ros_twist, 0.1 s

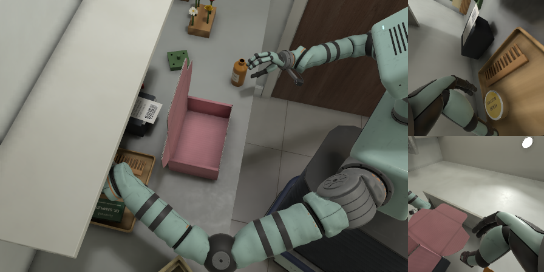R 527 -43 130, 47 82 -32, 23 24 94, 40, tips 13 13 104, 18 65 105, 3 66 105. L 680 491 60, 26 33 -91, -78 62 0, 76, tips 13 5 104, 18 -84 106, 3 -84 105. Base. Camera 272 634 982, 24 -41 -88, -80 -60 5

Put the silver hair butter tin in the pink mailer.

right_twist: {linear: {x: 0.000, y: 0.000, z: 0.000}, angular: {x: 0.00, y: 0.00, z: 0.00}}
right_gripper: {position: 0.040}
right_thumb: {thumb_x: 0.000, thumb_y: 0.000, thumb_z: 0.000}
right_index: {index_x: 0.000, index_y: 0.000, index_z: 0.000}
right_middle: {middle_x: 0.000, middle_y: 0.000, middle_z: 0.000}
left_twist: {linear: {x: 0.000, y: 0.000, z: 0.000}, angular: {x: 0.00, y: 0.00, z: 0.00}}
left_gripper: {position: 0.076}
left_thumb: {thumb_x: 0.000, thumb_y: 0.000, thumb_z: 0.000}
left_index: {index_x: 0.000, index_y: 0.000, index_z: 0.000}
left_middle: {middle_x: 0.000, middle_y: 0.000, middle_z: 0.000}
cmd_vel: {linear: {x: 0.000, y: 0.000}, angular: {z: 0.00}}
